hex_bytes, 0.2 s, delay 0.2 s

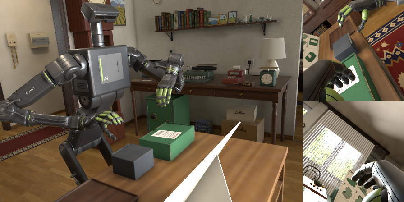R -168 352 953, 74 49 -47, 41 -87 -27, 73, tips 15 3 124, 21 90 125, 4 90 126, -13 91 122, -27 90 109. L 38 313 1177, -2 100 -1, 52 2 86, 74, tips 15 -2 124, 21 -91 125, 4 -91 125, -13 -91 122, -27 -91 109. Base. Camera 490, -2 25 97, 100 7 0

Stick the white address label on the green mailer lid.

7CC83581482D80B7F73C58008008008008008008008008008008008008008008007FF8DA7F38008008003A5800800800800800800800800800800800800800800800800800800
